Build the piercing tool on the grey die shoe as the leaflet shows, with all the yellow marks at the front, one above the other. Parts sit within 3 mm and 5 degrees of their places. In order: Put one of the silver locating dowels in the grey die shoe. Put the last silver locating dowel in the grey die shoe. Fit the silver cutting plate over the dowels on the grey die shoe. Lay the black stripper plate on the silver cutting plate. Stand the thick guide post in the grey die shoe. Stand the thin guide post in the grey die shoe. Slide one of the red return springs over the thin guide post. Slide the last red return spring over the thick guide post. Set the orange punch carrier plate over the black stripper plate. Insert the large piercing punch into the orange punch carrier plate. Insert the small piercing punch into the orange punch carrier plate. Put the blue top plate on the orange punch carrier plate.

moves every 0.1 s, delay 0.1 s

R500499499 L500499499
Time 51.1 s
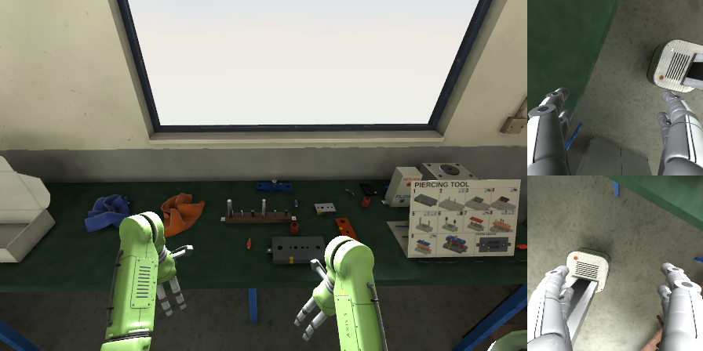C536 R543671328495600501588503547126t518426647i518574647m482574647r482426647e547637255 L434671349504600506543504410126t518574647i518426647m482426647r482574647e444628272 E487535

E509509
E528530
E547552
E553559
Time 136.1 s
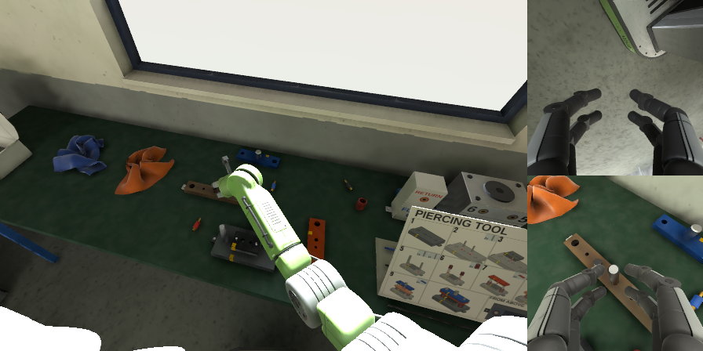C550 R469674384468576556587500550027t519479647i518521646m482521646r482478647e528630283 L411767216500595469578480440039t518528647i518472646m482472646r482528647e457647243 E500550

hold
Rt500501500r500501500
R501499498t500502500i500498500m500499500r500503500
R501498497t500509497i500488496m500488497r500513496
R501498497t500503500i500498500m500498500r500503500
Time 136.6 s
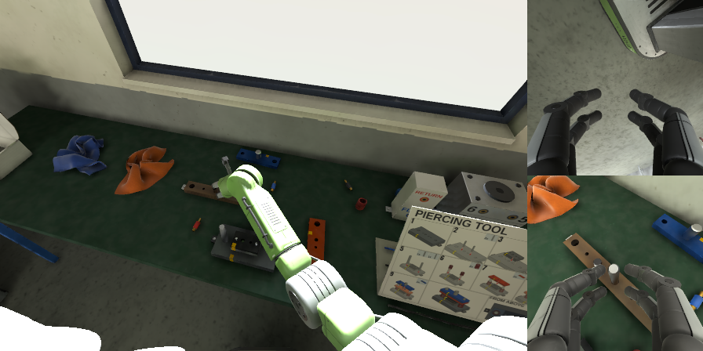C550 R469675384468576556587500550025t519480647i518521646m482521646r482480647e528630282 L411767216500595469578480440039t518528647i518472646m482472646r482528647e457647243 E500550

Rt500504500i500496500m500497500r500504500
Rt500497502i500504502m500499502r500501502
Rt500498501r500503501
Rm500496500r500505500
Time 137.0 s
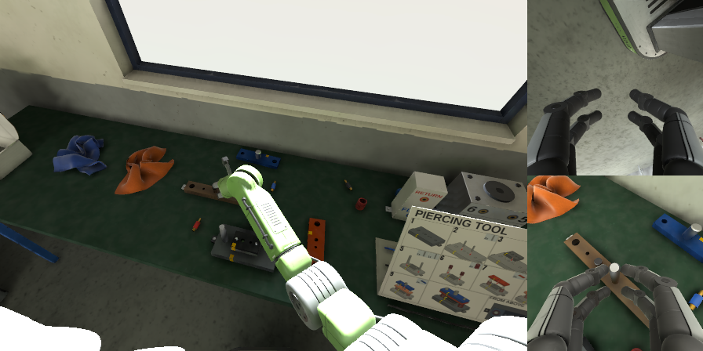C550 R469674384468576556587500550018t519483647i518517646m482516646r482485647e528630282 L411767217500595469578480440039t518528647i518472646m482472646r482528647e457647243 E500550

Rt500499500m500495500r500506500
Rm500495500r500506500
Rm500495500r500505500
Rm500495500r500505500
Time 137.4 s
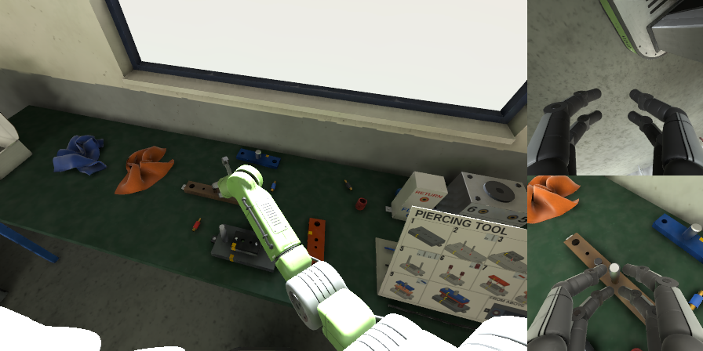C550 R469674384468576556587500550021t519482647i518519647m482511647r482491647e528630282 L411767216500595469578480440039t518528647i518472646m482472646r482528647e457647243 E500550

Rm500495500r500504500
Rt500502499i500499499r500502499
Rt500513495i500483494m500484492r500516491
Rt500503500i500497500m500496499r500502499
Rt500503501i500501501
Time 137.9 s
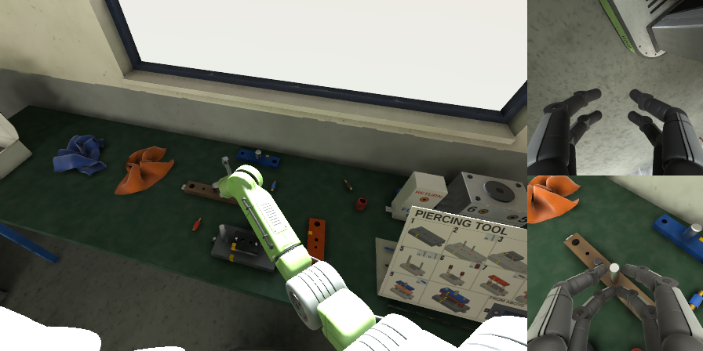C550 R469674384468576556587500550015t519485646i518516645m482507647r482495647e528630282 L411767216500595469578480440039t518528647i518472646m482472646r482528647e457647243 E500550

Rt500506498i500491497m500486494r500513494
Rt500517492i500475488m500472484r500527484
Rt500523486i500464478m500463473r500537473
Ri500466480m500464474r500536474
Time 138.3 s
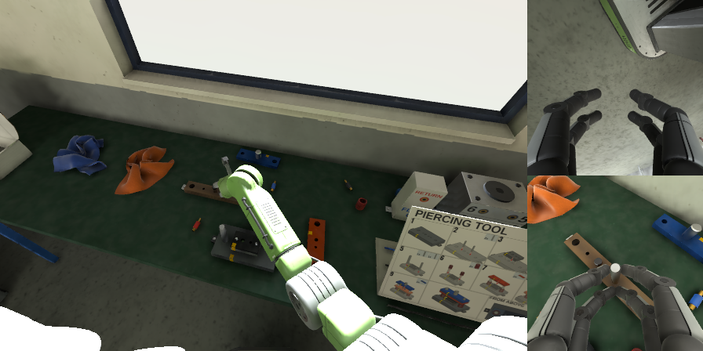C550 R469674384468576556587500550011t519487646i518514646m482505647r482495647e528630282 L411767217500595469578480440039t518528647i518472646m482472646r482528647e457647243 E500550

R501497499t500523487i500465480m500463474r500537474
R501493499i500466480
R500489499
R500486499
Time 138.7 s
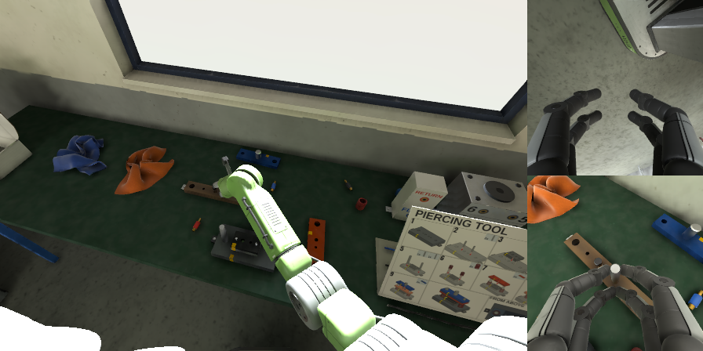C550 R470674384468577556587500550009t519488645i518513645m482505646r482496646e528630282 L411767216500595469578480440039t518528647i518472646m482472646r482528647e457647243 E500550

R501482498
R501478498
R505475493
R510472485
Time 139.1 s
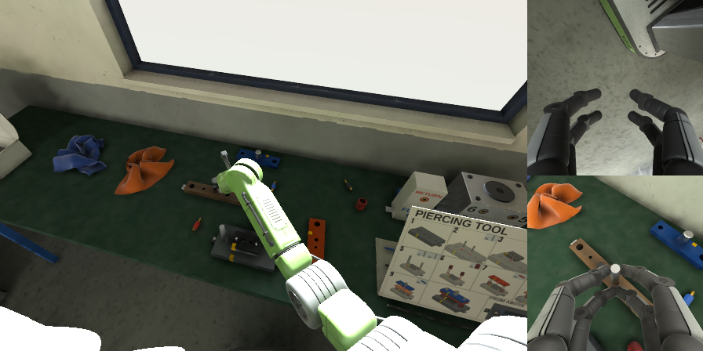C550 R469667383468576556587500550009t519488645i518513645m482505646r482496646e528629282 L411767216500595469578480440039t518528647i518472646m482472646r482528647e457647243 E500550

R518478474500501500500
R525489464
R529497458500501500500
R530499456
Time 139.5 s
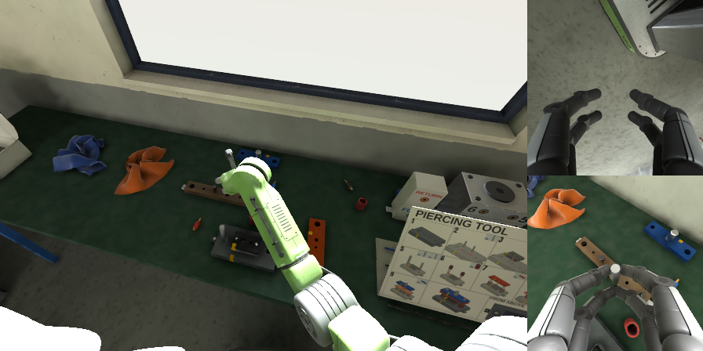C550 R476658373468576556587500549009t519488645i518513645m482505646r482496646e533632273 L411767216500595469578480440039t518528647i518472646m482472646r482528647e458647243 E500550

R530500456500501500500
R530501457
R530500457499501499500e523509460
R530500457e523507460
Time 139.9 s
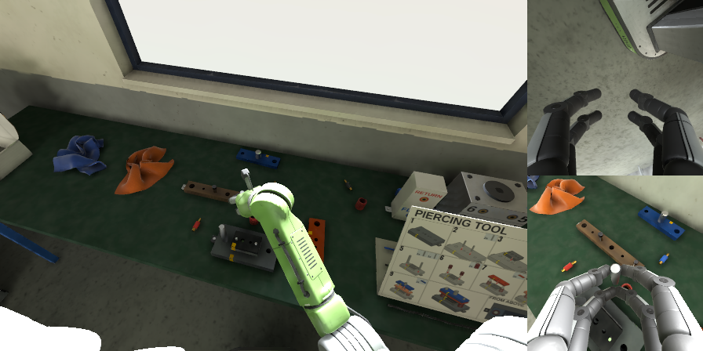C550 R489658355469576557588500548009t519488645i518513645m482505646r482496646e544637256 L411767217500595469578480440039t518528647i518472646m482472646r482528647e457647243 E500550

R529500457499501500500e523503458
R529500457e524499456
R527504460500501500500e523497457
R524510465e521496460
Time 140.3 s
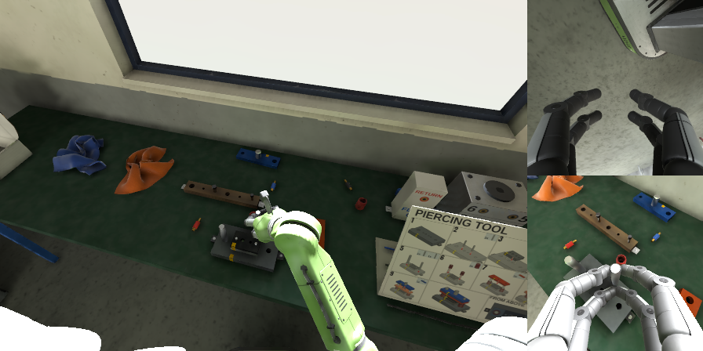C550 R501658337470576557588500547009t519488645i518513645m482505646r482496646e554638238 L411767217500595469578480440039t518528647i518472646m482472646r482528647e458647243 E500550

R517516475499501500500e515497470
R508520488e509500483
R503516496500501499500 Le497498500
R501507499
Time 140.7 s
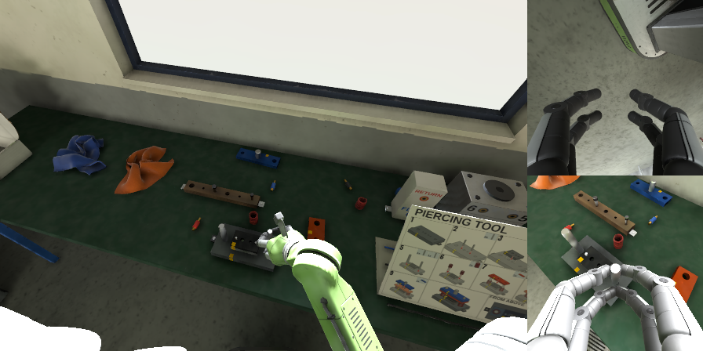C550 R508663326470577557589501546009t519488645i518513645m482505646r482496646e560637225 L411767217500595469578480440039t518528647i518472646m482472646r482528647e458647244 E500550

R500501500500500500500
hold
hold
R500502500
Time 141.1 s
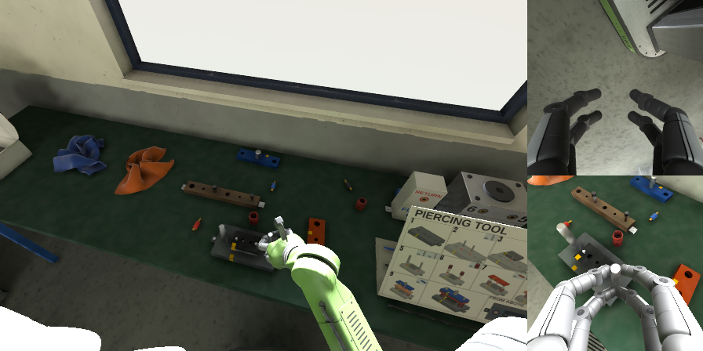C550 R508666326471577557589500546009t519488645i518513645m482505646r482496646e561637224 L411767217500595469578480440039t518528647i518472646m482472646r482528647e457647243 E500550

R498505503500500499500
R498506503500500498500
R499505502
R499505500
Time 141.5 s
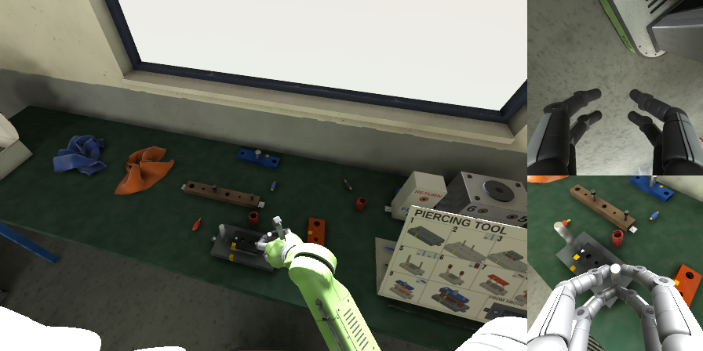C550 R508668327472577557589499545009t519488645i518513645m482505646r482496646e561637225 L411767217500595469578480440039t518528647i518472646m482472646r482528647e457647243 E500550

R500505500
R500504499t500522488i500465479
R501504499
R501503499
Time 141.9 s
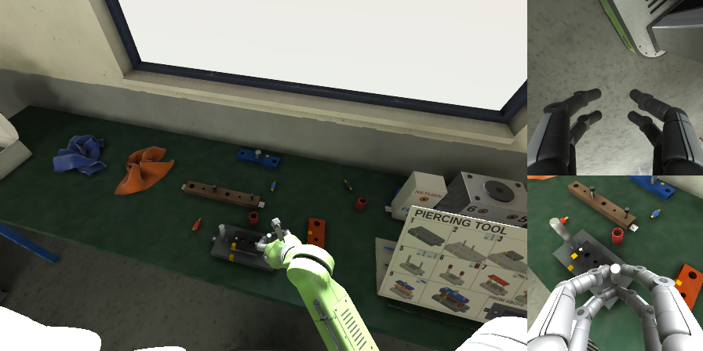C550 R507670327472577557589498545009t519488645i518513645m482505646r482496646e561638225 L411767217500595469578480440039t518528647i518472646m482472646r482528647e457647243 E500550

hold
R500500500
hold
hold
R500502499
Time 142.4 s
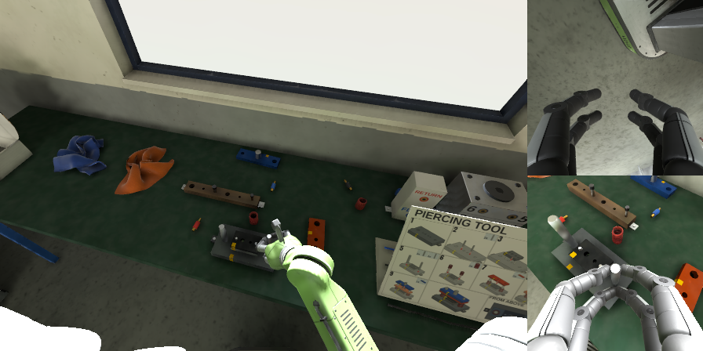C550 R508671327472577557589498545009t519488645i518513645m482505646r482496646e561638225 L411767217500595469578480440039t518528647i518472646m482472646r482528647e457647243 E500550

R500505499
R500507499
R501507500t500521489i500467480m500465476r500535476
R501505500t500511496i500483493m500481491r500518491
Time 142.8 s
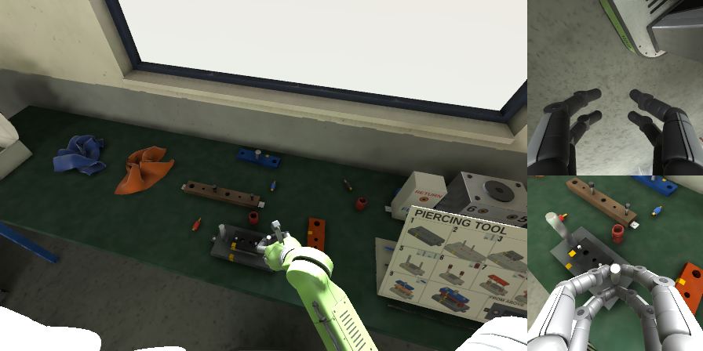C550 R507673327472577557589498545009t519488645i518513645m482505646r482496646e561638225 L411767217500595469578480440039t518528647i518472646m482472646r482528647e457647243 E500550

Rt500499500i500499500m500499500r500501500
Ri500501500m500501500r500499500
R500500499t500499499i500502499m500501499r500499499
Rt500499499i500502499m500501499r500499499
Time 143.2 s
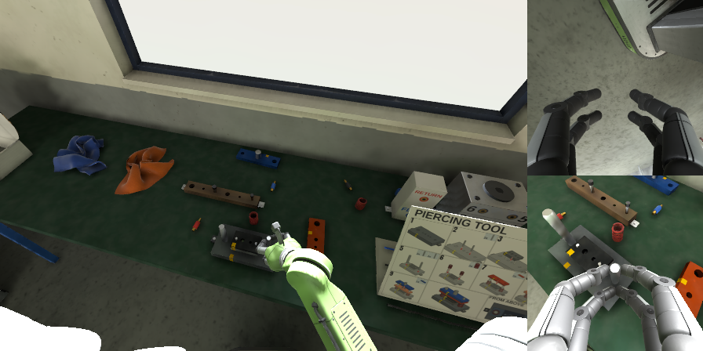C550 R508675327472577557589498545013t519486646i518515646m482507647r482494647e561638224 L411767217500595469578480440039t518528647i518472646m482472646r482528647e457647243 E500550

Rt500497500i500503500m500502500r500498500
Rt500491501i500509501m500511500r500488500
Rm500513500r500486500
Rt500495501i500505501
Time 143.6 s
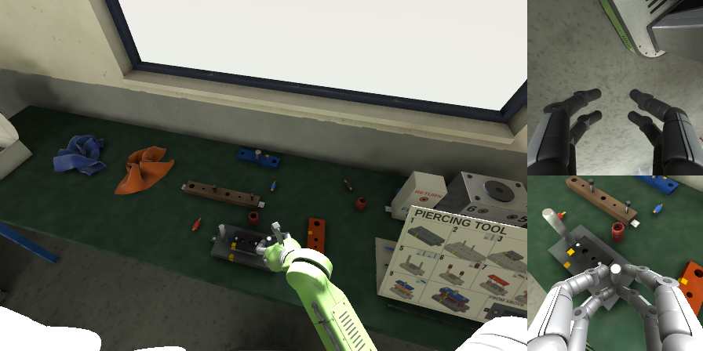C550 R507675327472577557589498545020t519482645i518518645m482510647r482491647e561638224 L411767217500595469578480440039t518528647i518472646m482472646r482528647e457647243 E500550

Rt500500501i500500501m500507500
R501494499i500498501
R502486497t500499500i500499500m500503500r500497500
R500477501501500500500t500493500i500506500m500507500r500492500e498500504
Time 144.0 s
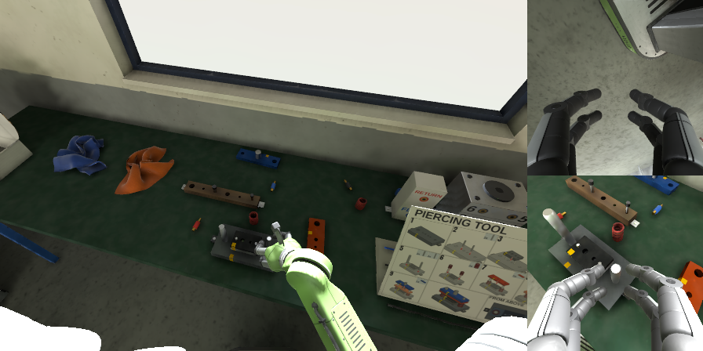C550 R508674327472577557589498545029t519478647i518523647m482521647r482479646e561638224 L411767217500595469578480440039t518528647i518472646m482472646r482528647e457647243 E500550

R496471510501500501500t500492500i500507500m500508500r500492500e492502514
R491469522502500502500e486503525
R487470532502501502500e481503534
R484479539502501502500
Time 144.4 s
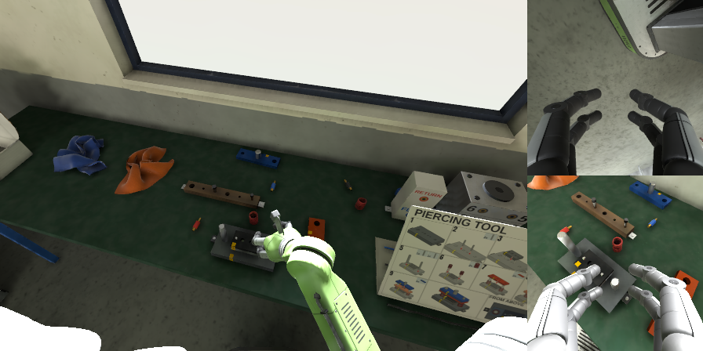C550 R506662332471575559589499546041t519471647i518528647m482528647r482472647e558638230 L410767217500595469578480440039t518528647i518472646m482472646r482528647e457647244 E500550

R482491543503501502500
R483509541503500502500
R486526535503500502500
R489536527503501502500
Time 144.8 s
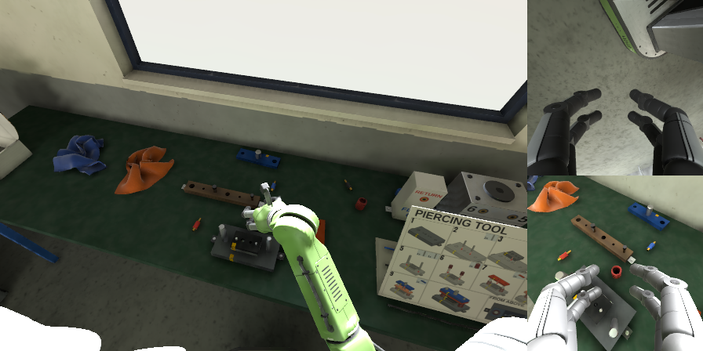C550 R498658349470573561590500545043t519470647i518529647m482530647r482471646e550639245 L411767217500595469578480440039t518528647i518472646m482472646r482528647e457647243 E500550

R491540520503501502500
R494536515503500501500
R496527510
R498517505
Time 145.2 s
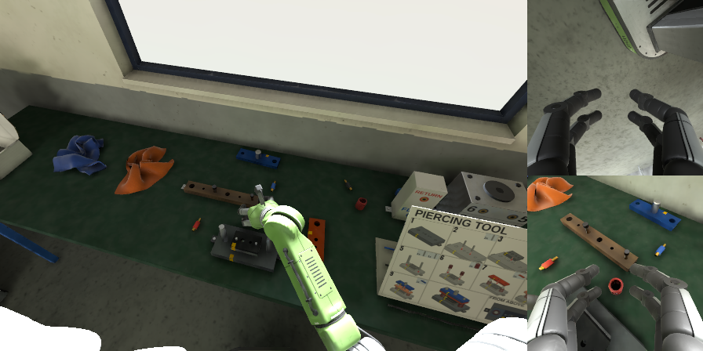C550 R494674359469570564590500544043t519470647i518529647m482530647r482471646e547642251 L411767217500595469578480440039t518528647i518472646m482472646r482528647e457647243 E500550

hold
R500501500
hold
hold
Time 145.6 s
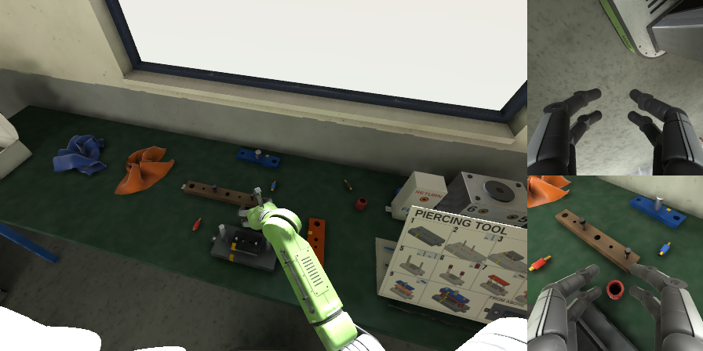C550 R493678361468569565590500544043t519470647i518529647m482530647r482471646e547642252 L411767217500595469578480440039t518528647i518472646m482472646r482528647e457647243 E500550

R500503500
R499508502500500501500
R499511503
R499512503
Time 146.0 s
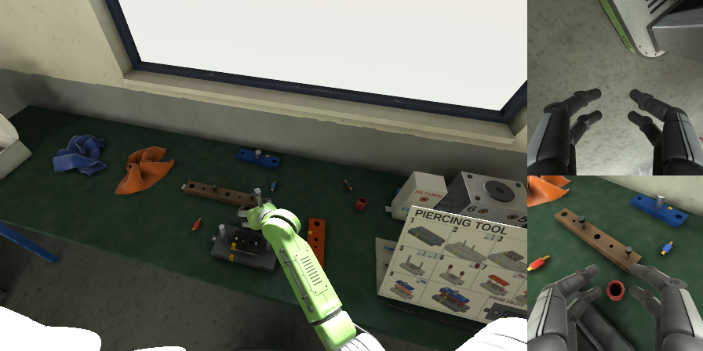C550 R493681362468569565590501544043t519470647i518529647m482530647r482471647e547642252 L411767217500595469578480440039t518528647i518472646m482472646r482528647e457647243 E500550

R499510502
R500508501
R500505500
hold
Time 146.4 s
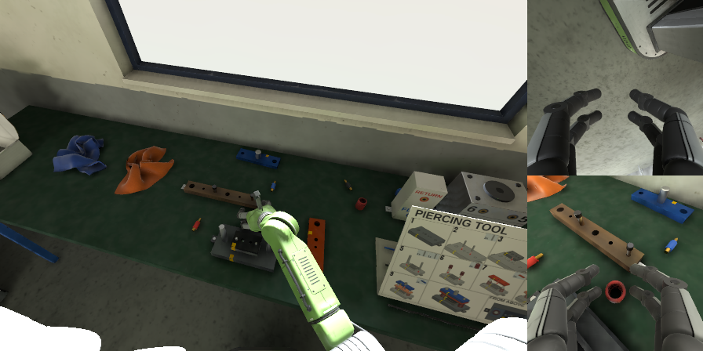C550 R492685363468569565590501544043t519470647i518529647m482530647r482471646e546643253 L411767217500595469578480440039t518528647i518472646m482472646r482528647e457647243 E500550

hold
Rt500504500i500496500m500496500r500503500
Rt500505500i500495500m500494500r500509500
Rt500505500i500495500r500505500
Rt500505500i500495500m500494500r500505500
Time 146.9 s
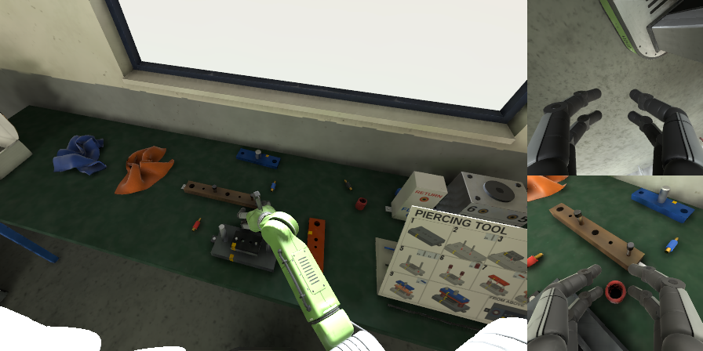C550 R492685363468569565590501544036t519474647i518526647m482526647r482475647e546643253 L411767217500595469578480440039t518528647i518472646m482472646r482528647e457647243 E500550

Rt500505500i500495500m500495500r500504500
Rt500506499i500492498m500491498r500508498
Rt500520492i500471487m500470487r500530487
Rt500531483i500457473m500454472r500545472
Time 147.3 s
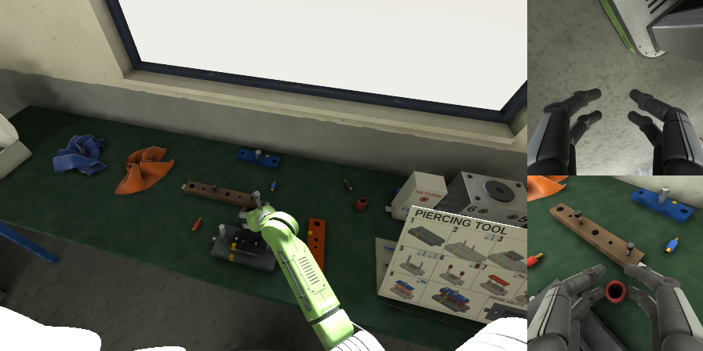C550 R492685363468569565590501544022t519481646i518519646m482522647r482478647e546643253 L411767217500595469578480440039t518528647i518472646m482472646r482528647e457647243 E500550

Rt500525485i500465477m500457473r500544473
Rt500488506i500517508m500499501r500502501
Rt500487506i500519509
hold
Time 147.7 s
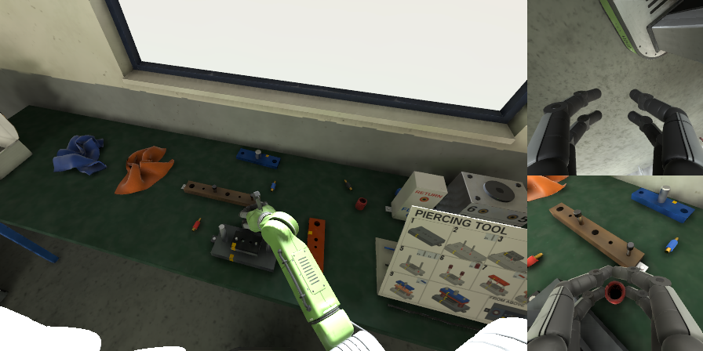C550 R492685363468569565590501544000t519489643i518505641m482521647r482478647e546643253 L411767217500595469578480440039t518528647i518472646m482472646r482528647e457647243 E500550

R501500499
Rr500505499
Ri500501500m500496499
Rm500495499r500506499
Rt500501500i500499500
R501501499m500495498r500507498
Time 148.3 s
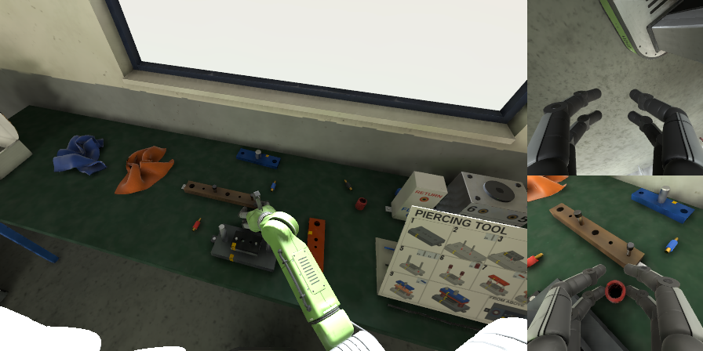C550 R492685363468569565590501544025t519480647i518521647m482522648r482478648e546643253 L411767217500595469578480440039t518528647i518472646m482472646r482528647e457647243 E500550

Rm500494498
hold
Rm500493498r500508498
R501498499r500508498
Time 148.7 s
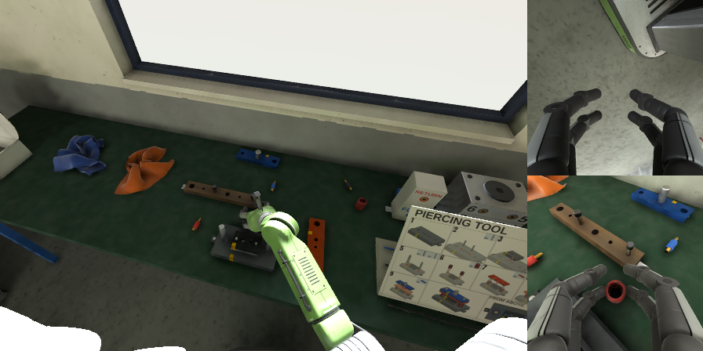C550 R492685363468569565590501544023t519481647i518520647m482522647r482478647e546643253 L411767217500595469578480440039t518528647i518472646m482472646r482528647e457647243 E500550

R501491498r500508497
R502483494500499500500m500492498
R506473484500496500500r500509497
R510467473500493500500m500491497r500509497
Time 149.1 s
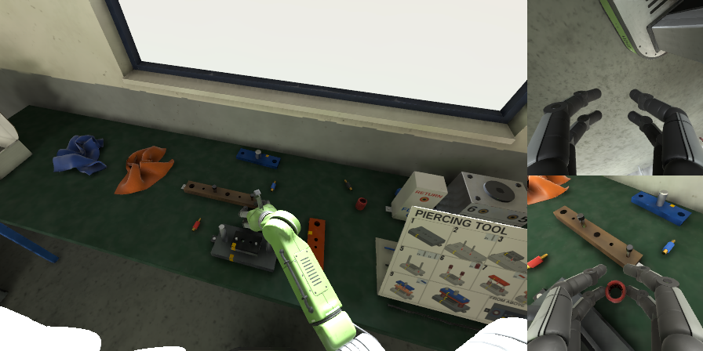C550 R493680360467570564589501545023t519481647i518520647m482522647r482479647e547643252 L411767216500595469578480440039t518528647i518472646m482472646r482528647e457647243 E500550

R512462467500492500500
R513459465500492500500m500490497r500510497
R512460466500492501500
R511463468500492501500m500490497
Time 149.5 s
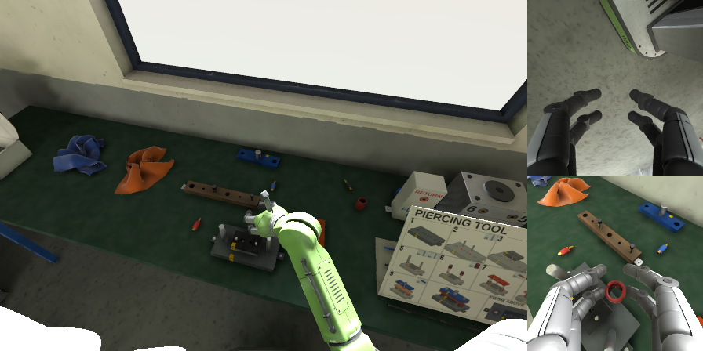C550 R498664347460569560583500555023t519481647i518520647m482522647r482479647e551641242 L411767217500595469578480440039t518528647i518472646m482472646r482528647e457647243 E500550

R509471475500495500500m500489497
R506479483r500511496
R503489491500499500500
Rr500512496
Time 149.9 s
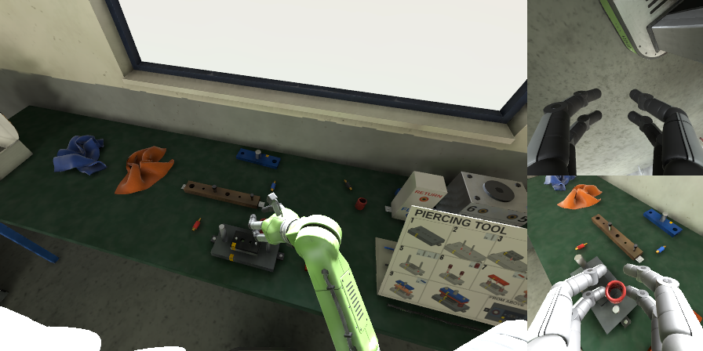C550 R501653337456569558580501560023t519481647i518520647m482521647r482479647e554638235 L411767217500595469578480440039t518528647i518472646m482472646r482528647e457647243 E500550

Rm500488496
Rr500512496
Rm500487496
Rr500513496
Rm500487496
R500499499m500486496
hold
Rr500514496
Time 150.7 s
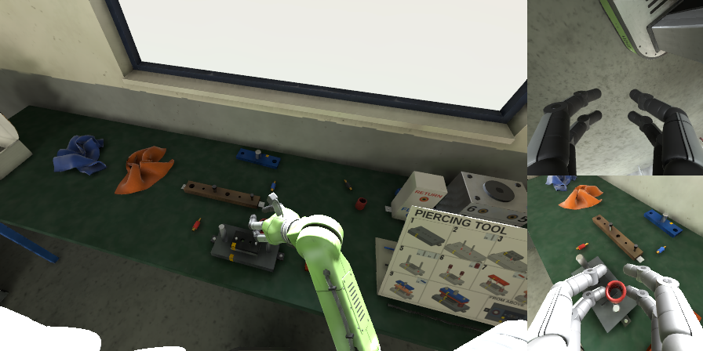C550 R501653337456569557580501560023t519481647i518520647m482521647r482479647e555638234 L411767217500595469578480440039t518528647i518472646m482472646r482528647e457647243 E500550

R500500500m500485496
Rm500485495r500515495
R503501496
R508503489500500499500
R509504488500500498500m500485495r500516495
R507505491
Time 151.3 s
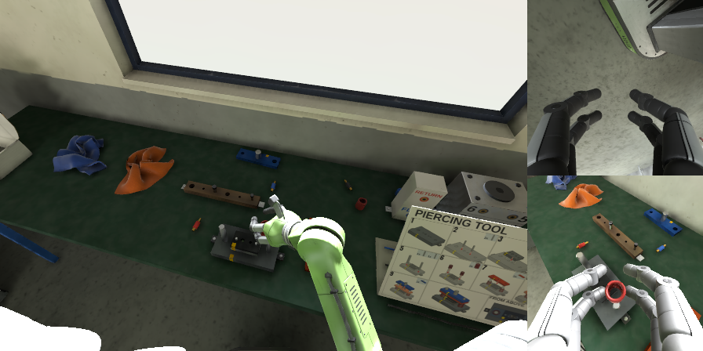C550 R503654335456569557580500560023t519481647i518520647m482521647r482479647e556638232 L411767217500595469578480440039t518528647i518472646m482472646r482528647e457647243 E500550

R504505495
R502506498m500484494r500517494
R501506500
R501506500
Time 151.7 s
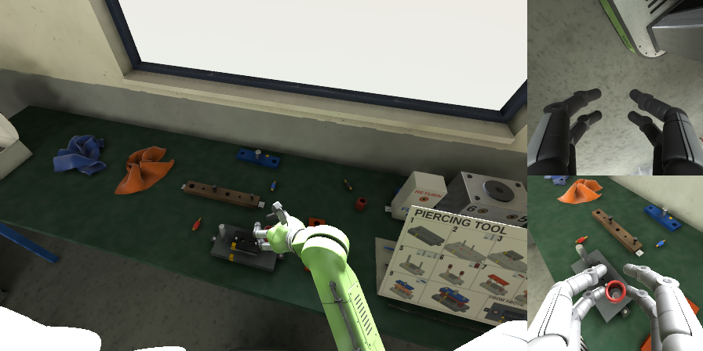C550 R504656333457570557580499560023t519481647i518520647m482521647r482479647e556638229 L411767217500595469578480440039t518528647i518472646m482472646r482528647e457647243 E500550

R500504500m500484494r500518494
hold
Rm500483494
Rr500519493
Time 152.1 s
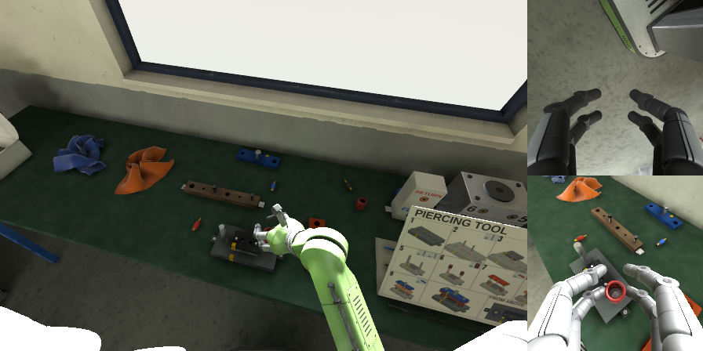C550 R504658333457570557580499560023t519481647i518520647m482521647r482479647e557638228 L411767217500595469578480440039t518528647i518472646m482472646r482528647e457647243 E500550

hold
R501505500
R501512500
R500518500r500520493
R500521499
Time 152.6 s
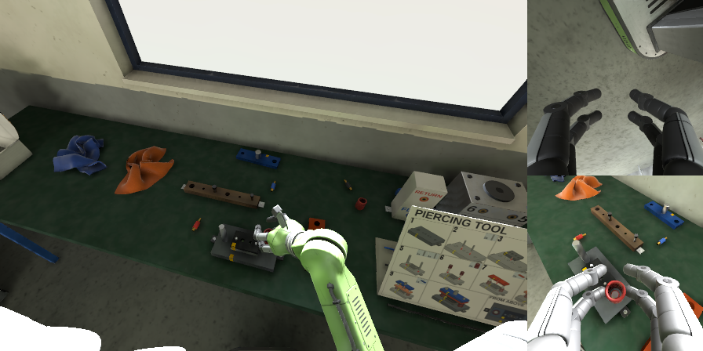C550 R504660333457570557580499560023t519481647i518520647m482521647r482479647e557638228 L411767217500595469578480440039t518528647i518472646m482472646r482528647e457647243 E500550

R500522500m500482493r500520492
R500522500
R500522500r500521492
R500522500
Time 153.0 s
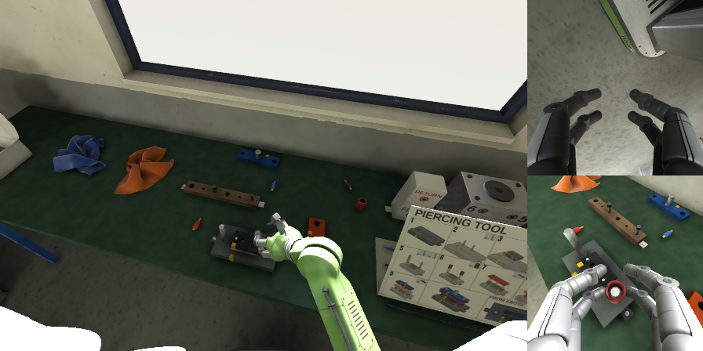C550 R504670333457570557580499560023t519481647i518520647m482521647r482479647e558639226 L411767217500595469578480440039t518528647i518472646m482472646r482528647e457647243 E500550

R500518500m500481493
R500513500
R501507500t500494500i500506500m500487494r500515493
Rt500488500i500511500m500494495r500508495
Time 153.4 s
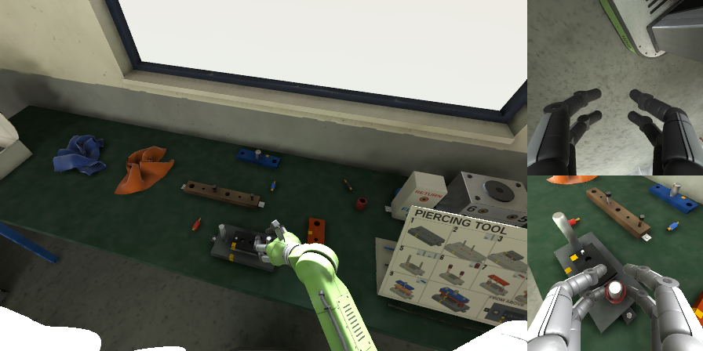C550 R504678333457570557580499560023t519481647i518520647m482521647r482479647e558640225 L411767217500595469578480440039t518528647i518472646m482472646r482528647e457647243 E500550

R500500499t500486500i500514500m500499496r500503496
Rm500501497r500500497
Rm500502499r500498498
Rm500504500r500496500
